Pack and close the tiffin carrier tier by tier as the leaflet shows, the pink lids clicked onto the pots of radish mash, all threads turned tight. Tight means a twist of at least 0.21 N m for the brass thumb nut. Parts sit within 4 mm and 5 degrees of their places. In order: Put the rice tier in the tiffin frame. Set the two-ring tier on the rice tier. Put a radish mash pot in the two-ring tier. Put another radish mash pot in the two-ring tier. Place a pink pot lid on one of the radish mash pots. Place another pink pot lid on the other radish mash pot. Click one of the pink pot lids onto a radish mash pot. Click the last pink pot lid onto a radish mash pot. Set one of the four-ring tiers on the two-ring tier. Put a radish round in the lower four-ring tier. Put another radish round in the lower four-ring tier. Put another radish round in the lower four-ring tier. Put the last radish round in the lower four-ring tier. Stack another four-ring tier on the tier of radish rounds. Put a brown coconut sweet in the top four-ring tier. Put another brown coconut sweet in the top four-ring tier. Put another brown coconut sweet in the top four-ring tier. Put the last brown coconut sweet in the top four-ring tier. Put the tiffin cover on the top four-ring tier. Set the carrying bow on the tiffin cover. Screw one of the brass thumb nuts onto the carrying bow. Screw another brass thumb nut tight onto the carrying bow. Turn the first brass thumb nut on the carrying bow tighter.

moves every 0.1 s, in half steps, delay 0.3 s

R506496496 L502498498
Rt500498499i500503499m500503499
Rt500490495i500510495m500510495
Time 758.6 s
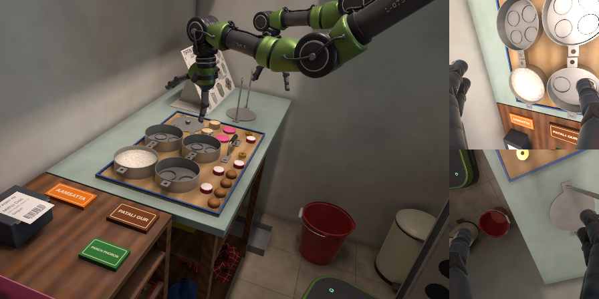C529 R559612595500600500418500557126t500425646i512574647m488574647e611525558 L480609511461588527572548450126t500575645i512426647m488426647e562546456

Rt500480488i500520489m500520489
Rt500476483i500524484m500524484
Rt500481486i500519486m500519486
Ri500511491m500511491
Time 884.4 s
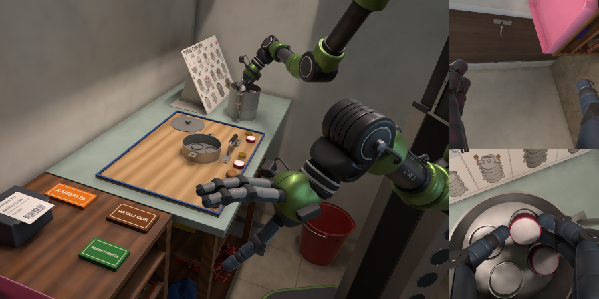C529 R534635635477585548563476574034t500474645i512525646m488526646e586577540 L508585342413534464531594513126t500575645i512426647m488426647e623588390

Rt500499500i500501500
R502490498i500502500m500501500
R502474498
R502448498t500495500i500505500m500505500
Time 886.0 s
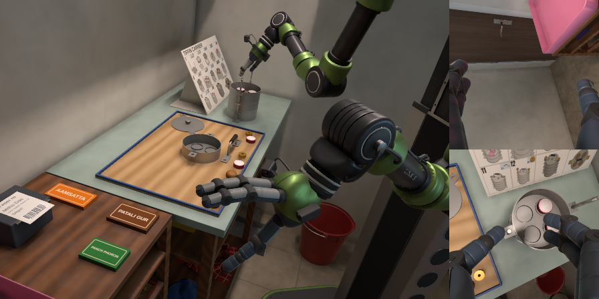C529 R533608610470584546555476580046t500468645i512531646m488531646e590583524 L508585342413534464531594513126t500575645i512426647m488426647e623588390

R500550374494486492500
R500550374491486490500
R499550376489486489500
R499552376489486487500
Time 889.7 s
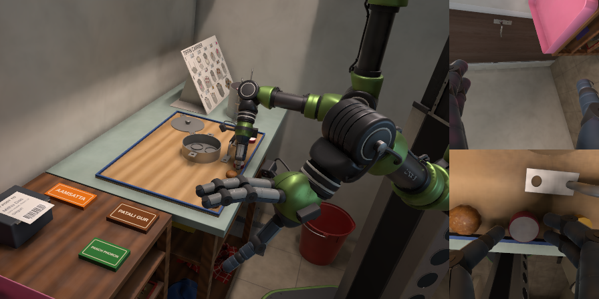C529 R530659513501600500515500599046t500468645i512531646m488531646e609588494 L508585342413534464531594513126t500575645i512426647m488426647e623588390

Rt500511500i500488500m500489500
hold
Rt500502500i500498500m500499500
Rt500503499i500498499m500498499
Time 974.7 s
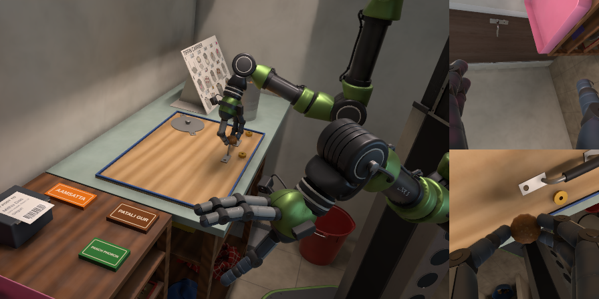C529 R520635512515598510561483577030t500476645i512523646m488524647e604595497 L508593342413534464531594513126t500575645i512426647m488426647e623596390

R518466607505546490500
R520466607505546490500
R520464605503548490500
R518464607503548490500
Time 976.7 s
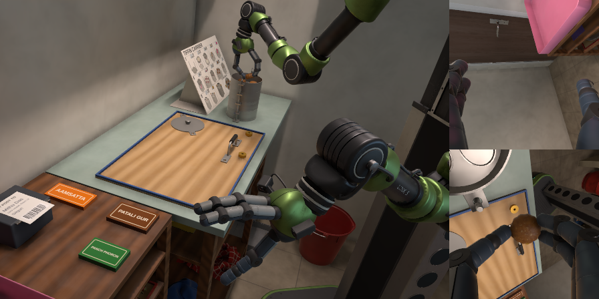C529 R536607602534588467581455462030t500476645i512523646m488524647e574580542 L508593342413534464531594513126t500575645i512426647m488426647e623596390

R517520575498532496500
R513516553498524498500
R508510528
R505504512
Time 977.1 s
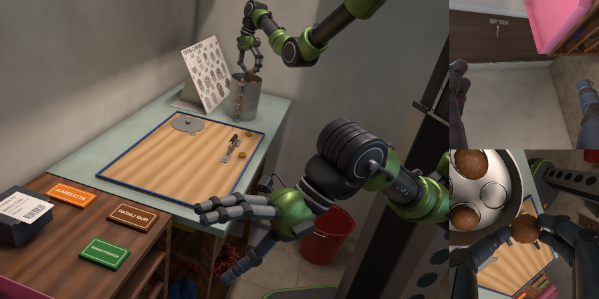C529 R540609619527585455567450445030t500476645i512523646m488524647e573570556 L508593342413534464531594513126t500575645i512426647m488426647e623596390

hold
hold
hold
hold
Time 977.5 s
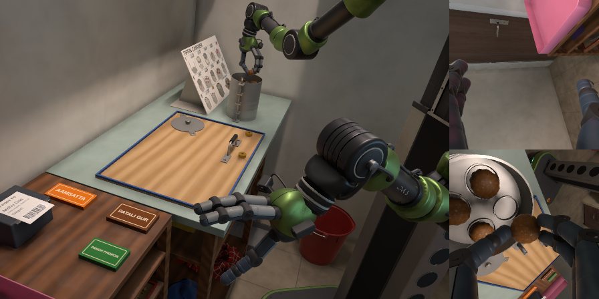C529 R541611624524585452562449441030t500476645i512523646m488524647e573565562 L508593342413534464531594513126t500575645i512426647m488426647e623596390

hold
R504496498
R504496496
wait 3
R500512498
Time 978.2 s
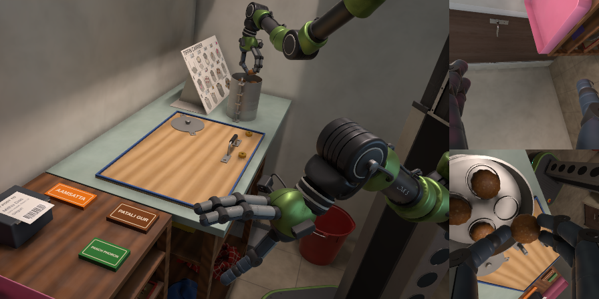C529 R541611624524585453562449441030t500476645i512523646m488524647e573565561 L508593342413534464531594513126t500575645i512426647m488426647e623596390

R500526498
R498546498t500507498
R500558498
R500556498500502500500
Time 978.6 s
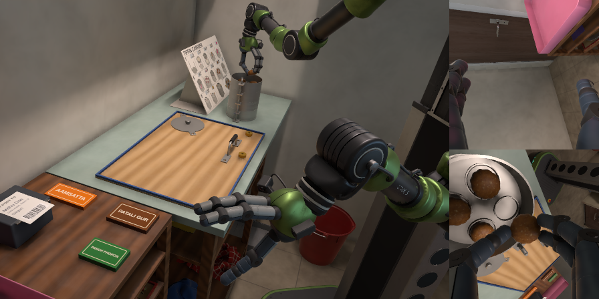C529 R541612624524585453562449441030t500476645i512523646m488524647e573565561 L508593342413534464531594513126t500575645i512426647m488426647e623596390

R502546500
R502532500
R502520498t500506499i500495499m500494498
R502510498t500502500i500498500m500498500
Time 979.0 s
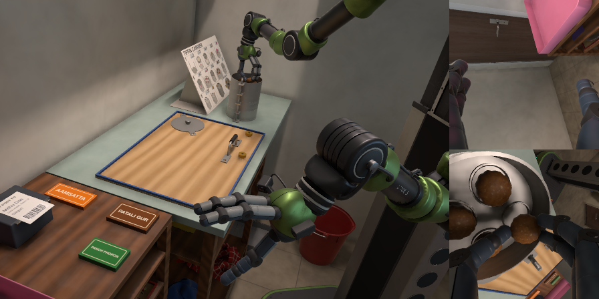C529 R540621624524585452562449440030t500476645i512523646m488524647e573565561 L508593342413534464531594513126t500575645i512426647m488426647e623596390

Rt500499500i500501500m500501500
Rt500498500i500502500m500502500
Rt500496500i500503500m500502500
hold
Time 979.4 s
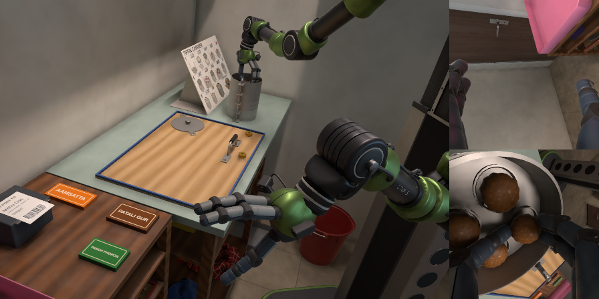C529 R540624624524585452562449440031t500476645i512524647m488525647e573565561 L508593342413534464531594513126t500575645i512426647m488426647e623596390

Rm500501500
Rt500495501
Ri500499500
Rt500494501
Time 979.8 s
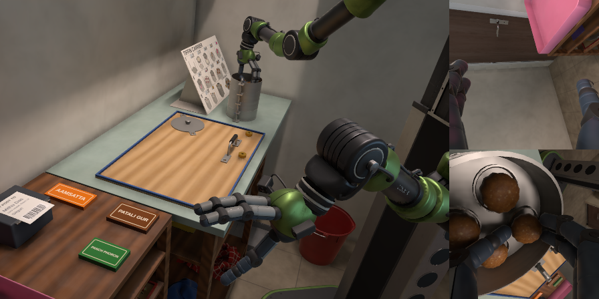C529 R540624624524585452562449440034t500476644i512527647m488527647e573565561 L508593342413534464531594513126t500575645i512426647m488426647e623596390

Rt500494501
Rt500493501
hold
Rt500493502
Rt500492502
R502492498
R502478498
R502454498t500493501
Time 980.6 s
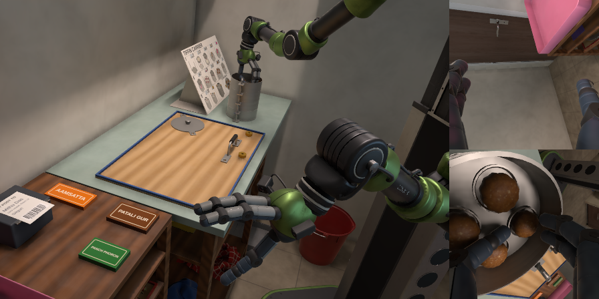C529 R540624624524585452562449440035t500475644i512526647m488527647e573565561 L508593342413534464531594513126t500575645i512426647m488426647e623596389

R502428498t500498500
R504418498t500503500i500501500
R504428498
R504450498 L504500498
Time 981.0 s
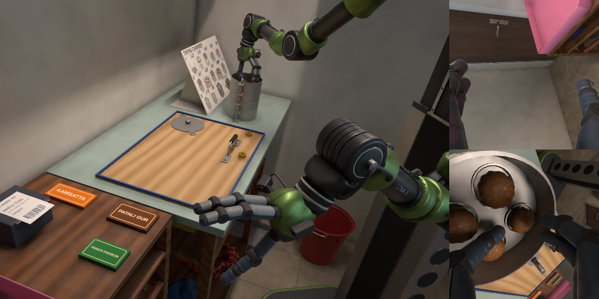C529 R540622624524585452562449440042t500468646i512526647m488527647e573565561 L508593342413534464531594513126t500575645i512426647m488426647e623596389

R502472498
hold
hold
hold
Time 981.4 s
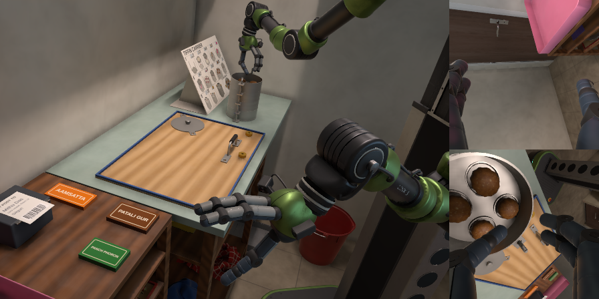C529 R540609624523585453562449440040t500471646i512527647m488528647e573565561 L508593342413534464531594513126t500575645i512426647m488426647e623596390

hold
R491498490502494502500t500503499i500498500m500498499
R475498479506488504500t500507498i500496499m500495499
R450500463512478507500t500503499i500499499m500498499
R431500450517470509500t500504499i500497499m500496499
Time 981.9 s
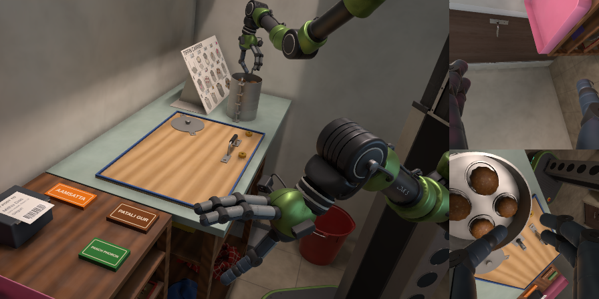C529 R540609624524585452562449440039t500471646i512527647m488528647e572564562 L508593342413534464531594513126t500575645i512426647m488426647e623596390

R414504439519464513500t500499501i500500501m500501501
R408508433519462515500m500501501
R406526433519460517500t500498501i500501501
R406546433519460517500
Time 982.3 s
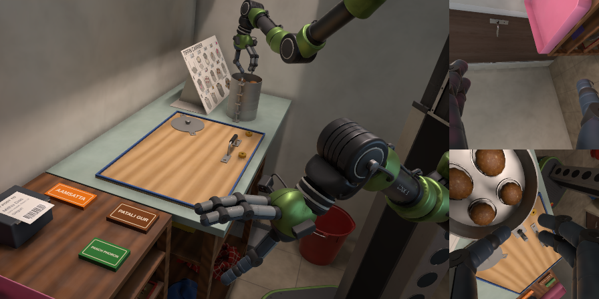C529 R533609620525588460570455444032t500475645i512525646m488524646e570568557 L508593342413534464531594513126t500575645i512426647m488426647e623596390

R408568433517458519500
R408578433515460521500
R408584433513460521500
R408584435513460523500
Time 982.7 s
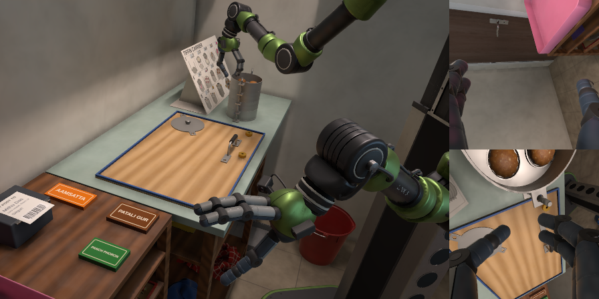C529 R517613609525594476584467458034t500474646i512525647m488525647e566574546 L508593342413534464531594513126t500575645i512426647m488426647e623596390

R410586435511458523500
R412586435512458525500
R414582439509460523500
R420576443507464524500
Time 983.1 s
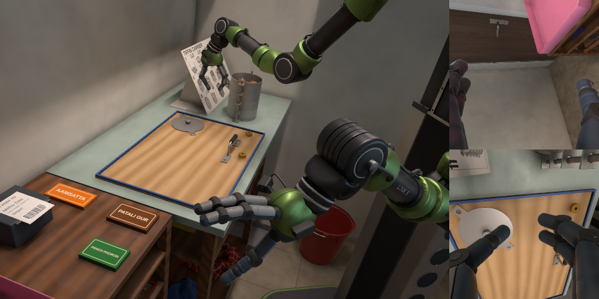C529 R500627599518598490595480477034t500474646i512525647m488525647e565579537 L508593342413534464531594513126t500575645i512426647m488426647e623596390

R437562454505472520500
R454544467503480516500
R475524481503488510500
R489510491500494504500
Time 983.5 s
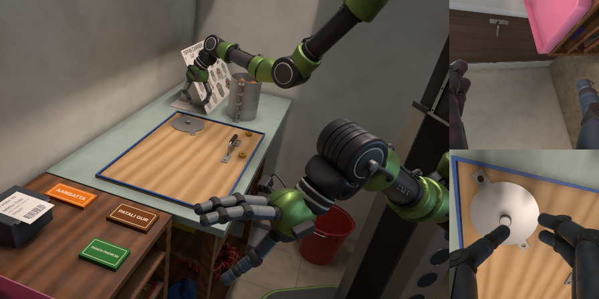C529 R487640590508600498600491497034t500474646i512525647m488525647e563580532 L508593342413534464531594513126t500575645i512426647m488426647e623596390

hold
hold
hold
R502512500500500502500
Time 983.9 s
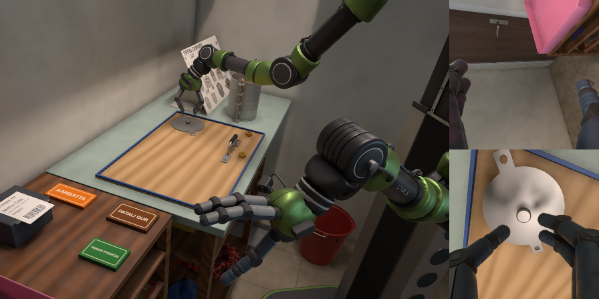C529 R479647585501600500600499509034t500474646i512525647m488525647e561580531 L508593342413534464531594513126t500575645i512426647m488426647e623596390

R502530502
R504548502
R504556502
R502548500
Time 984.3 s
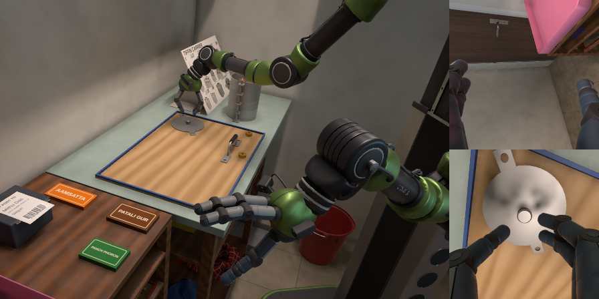C529 R478649585500600500600500509034t500474646i512525647m488525647e561580531 L508593342413534464531594513126t500575645i512426647m488426647e623596390

R502534500
R502518500
hold
hold
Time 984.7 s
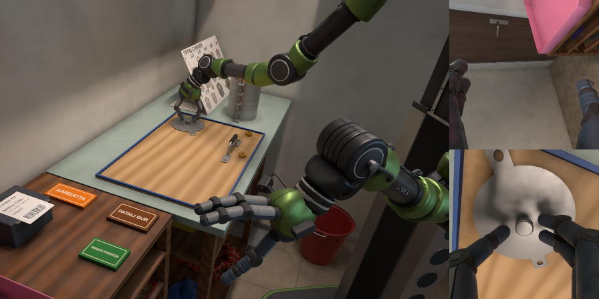C529 R478658585500600500600500509034t500474646i512525647m488525647e560579533 L508593342413534464531594513126t500575645i512426647m488426647e623596390

Rt500505500i500495500m500495500
Ri500494500
Rt500506500m500495500
Rt500506500i500494500m500495500
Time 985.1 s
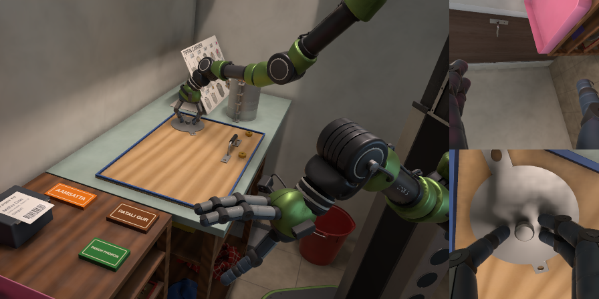C529 R478659586500600500600500509033t500474646i512525647m488525647e559578533 L508593342413534464531594513126t500575645i512426647m488426647e623596390

Rt500505500i500494500m500495500
Rt500501500i500494500m500495500
Ri500494500m500499500
Rt500503499i500499499m500498499
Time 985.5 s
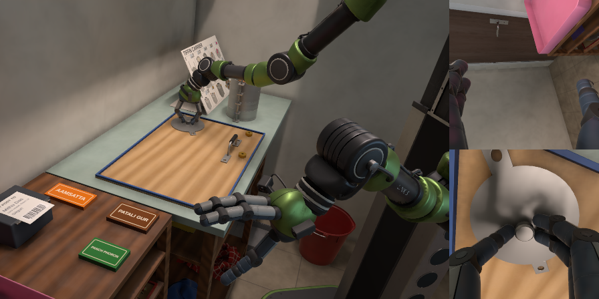C529 R478659586500600500600500509020t500481646i512518647m488519647e559578533 L508593342413534464531594513126t500575645i512426647m488426647e623596390

R502498498t500511496i500494497m500493497
Rt500519492i500489495m500487495
Rt500517493
hold
Ri500488495m500487495
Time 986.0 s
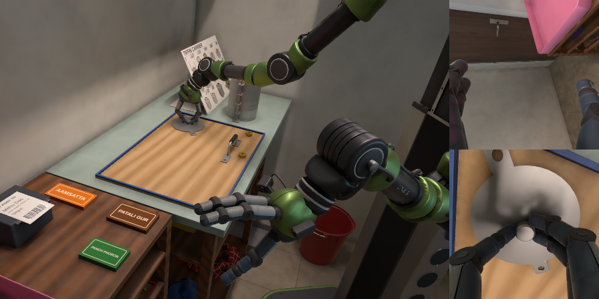C529 R479659585500600500600500509015t500483645i512514646m488517647e559578533 L508593342413534464531594513126t500575645i512426647m488426647e623596390

hold
Rt500516493m500486495
Ri500488495
Rt500517493i500487495
R502486498m500485495
R504470500t500518492m500485494
R510444503500502500500i500486494
R523418511500506500500m500484494
R539398518500510500500t500519491i500485493m500483493
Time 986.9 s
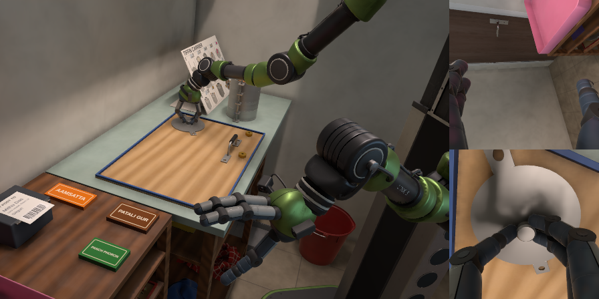C529 R478659585500600500600500509014t500484645i512514646m488516646e559578533 L508593342413534464531594513126t500575645i512426647m488426647e623596390

R552386527500514500500i500484493
R562382532500516500500
R568380536500518500500
R572386540500518500500
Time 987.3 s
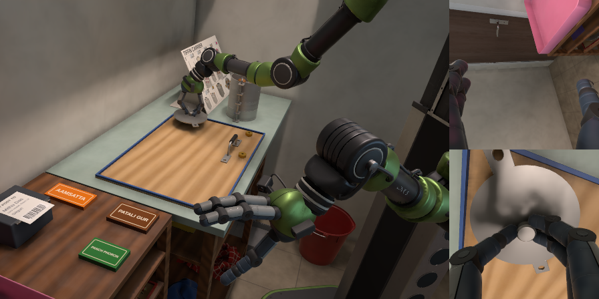C529 R481648587500600500600500507013t500485645i512514646m488516646e563581531 L508593342413534464531594513126t500575645i512426647m488426647e623596390

R579390543500520498500
R585398547500522498500
R589400549498524498500
R595410550498526500500
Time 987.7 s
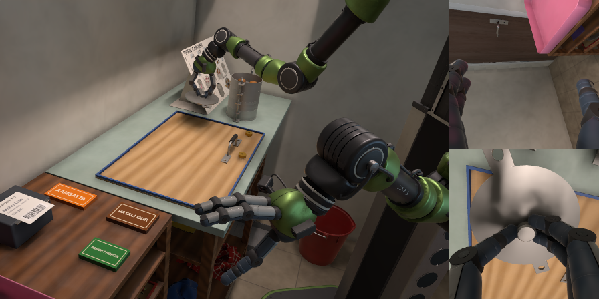C529 R492628593499600501600501497013t500485644i512513646m488516646e569584530 L508593342413534464531594513126t500575645i512426647m488426647e623596390

R602424556500528500500
R610446560500530498500
R616468563500530498500
R620484567500532498500
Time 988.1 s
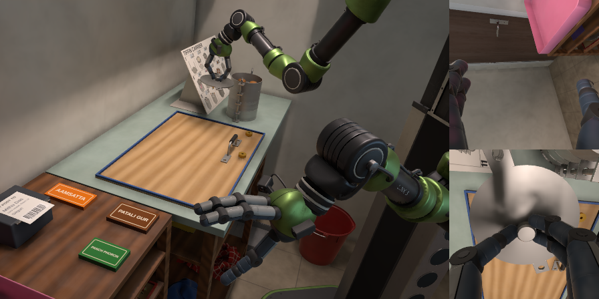C529 R506612601499600500599501483013t500485644i512513646m488516646e574584533 L508593342413534464531594513126t500575645i512426647m488426647e623596390

R622494567500532500500
R620500565500532500500
R614504561500530500500
R597508552500526500500
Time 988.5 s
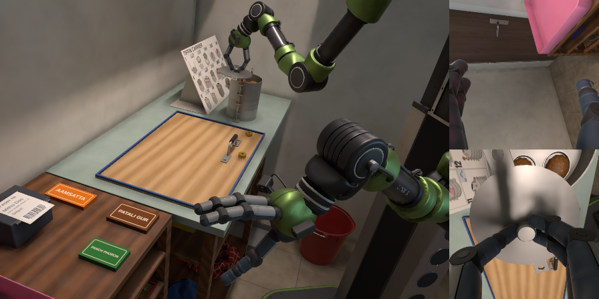C529 R525606612500600500594500466013t500485644i512513646m488516646e580585536 L508593342413534464531594513126t500575645i512426647m488426647e623596390

R574508540502518498500
R548508525502512498500
hold
R510500503
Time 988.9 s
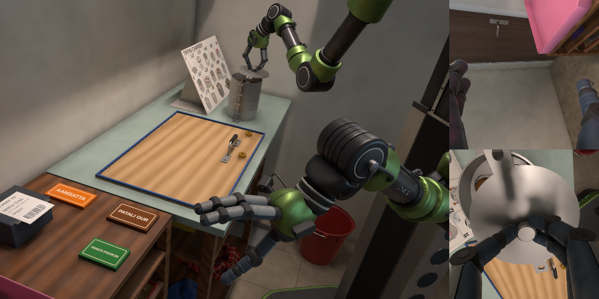C529 R544607622499600500587500450013t500485644i512513646m488516646e586585539 L508593342413534464531594513126t500575645i512426647m488426647e623596390

hold
hold
R488496503498500500500
R473496510
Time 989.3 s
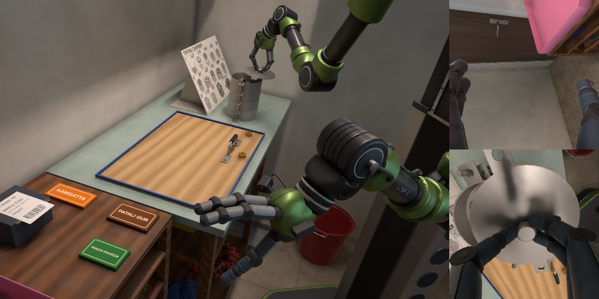C529 R549608626500600500584500446013t500485644i512513646m488516646e588585540 L508593342413534464531594513126t500575645i512426647m488426647e623596390

R453496517496498498500
R443498521494498496500
R447502517
R459504512496500498500
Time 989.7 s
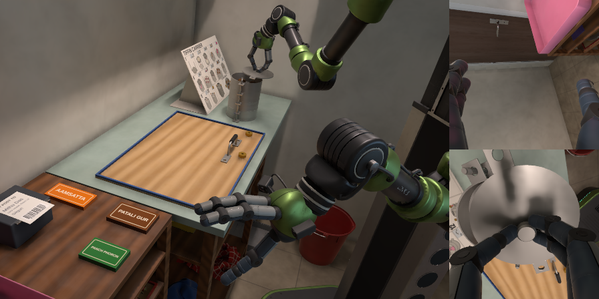C529 R547608627500600499584499446013t500485644i512513646m488516646e587584541 L508593342413534464531594513126t500575645i512426647m488426647e623596390

R476504505t500518492m500482492
hold
hold
hold
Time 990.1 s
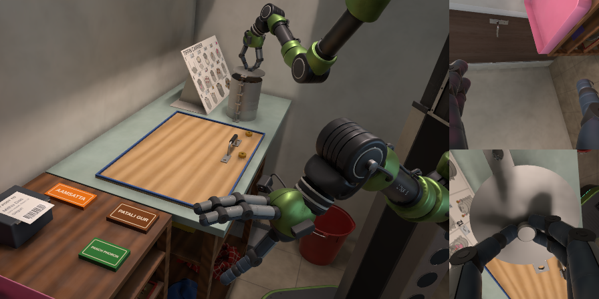C529 R538609630502600496584496446013t500485644i512513646m488516646e582580546 L508593342413534464531594513126t500575645i512426647m488426647e623596390

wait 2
R502500500
R502502500
R504506500
R504508498
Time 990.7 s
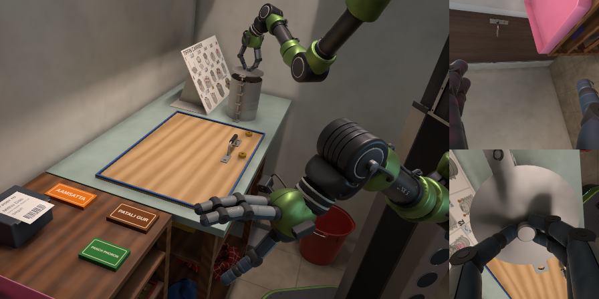C529 R537609630502600496584496446013t500485644i512513646m488516646e581579547 L508593342413534464531594513126t500575645i512426647m488426647e623596390

R504510498
R502510498
R502510498
R502510498
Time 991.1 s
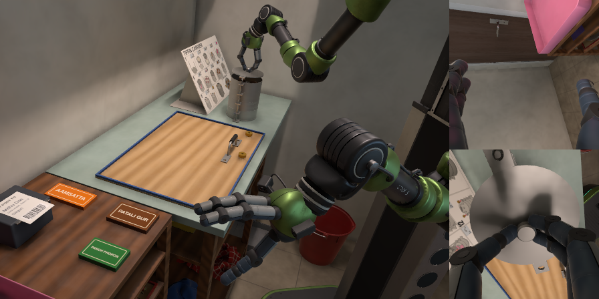C529 R537611630502600496584496446013t500485644i512513646m488516646e581579547 L508593342413534464531594513126t500575645i512426647m488426647e623596390

R502510498
R502510498
R502510498
R504510498
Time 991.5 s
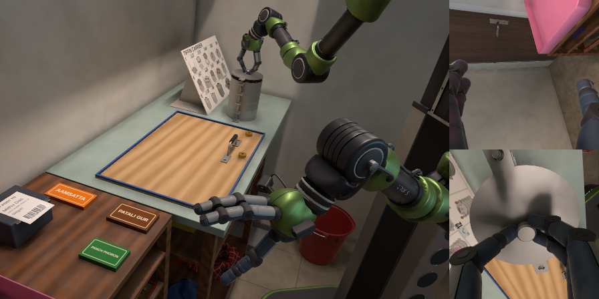C529 R537613630502600496584496446013t500485644i512513646m488516646e582580546 L508593342413534464531594513126t500575645i512426647m488426647e623596390

R504508498t500509497i500492497m500491497
Rt500501500i500499500m500499500
Rt500499500i500502500m500501500
R502500498t500498500i500503500m500502500
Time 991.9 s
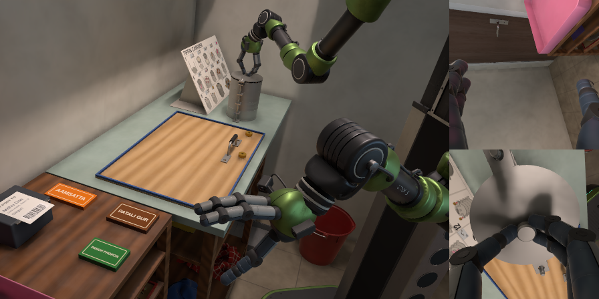C529 R537615630502600496584496446013t500485644i512513646m488516646e582580545 L508593342413534464531594513126t500575645i512426647m488426647e623596390

Rt500497500i500504500m500503500
Rt500493500i500508500m500506500
Rt500492500i500508500m500506500
Rt500492500i500505500m500503500
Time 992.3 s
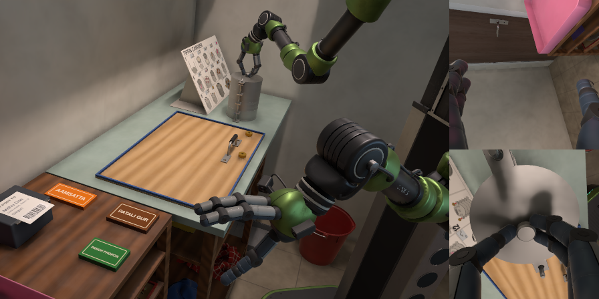C529 R537616630502600496584496446018t500482645i512516646m488518647e582580545 L508593342413534464531594513126t500575645i512426647m488426647e623596390

Rt500494501
Rt500495501
hold
hold
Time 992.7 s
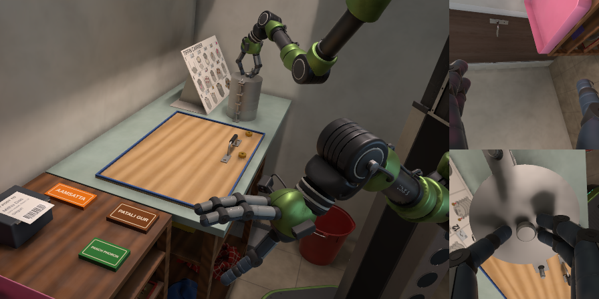C529 R537616630502600496584496446031t500475645i512523647m488524647e582580545 L508593342413534464531594513126t500575645i512426647m488426647e623596390

R502482498t500498501
R502466496500498500500
R501450482t500502500
R498448460500496500500t500504500
R494462428500492500500
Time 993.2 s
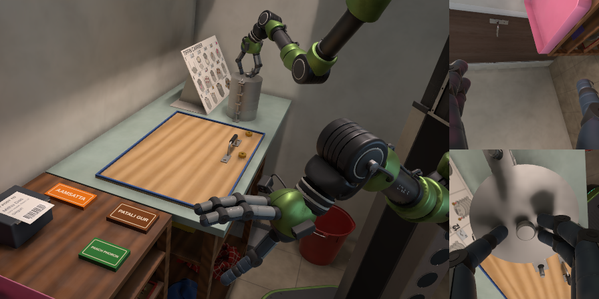C529 R537615630502600496584496446035t500471646i512524647m488524647e582580545 L508593342413534464531594513126t500575645i512426647m488426647e623596390

R490480398500490500500
R487496379502488500500
R486508369502488502500
R486524369500486502500
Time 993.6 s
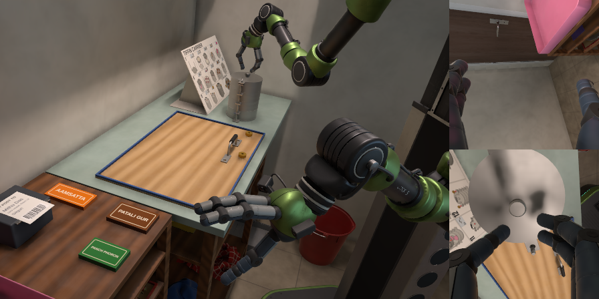C529 R536608623502600497586496449032t500474646i512524647m488524647e582582543 L508593342413534464531594513126t500575645i512426647m488426647e623596390

R486538371500488502500
R487548375500488500500
R487554375500488500500
R487556375500486502500
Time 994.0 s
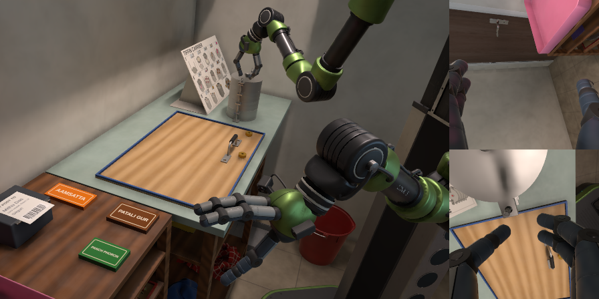C529 R533609604502600498589497455032t500475646i512524647m488524647e585589528 L508593342413534464531594513126t500575645i512426647m488426647e623596390

R487556375500486502500
R487556375500488502500
R487556377500488502500
R489556376500488502500
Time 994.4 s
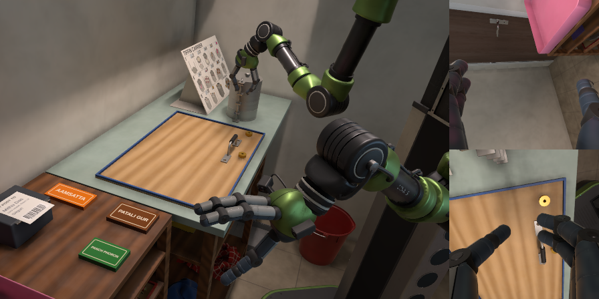C529 R530619580502600499593498462032t500475646i512524647m488524647e591594511 L508593342413534464531594513126t500575645i512426647m488426647e623596390

R487556379500488502500
R489552382500488502500
R490548392500490502500
R493538414500492502500
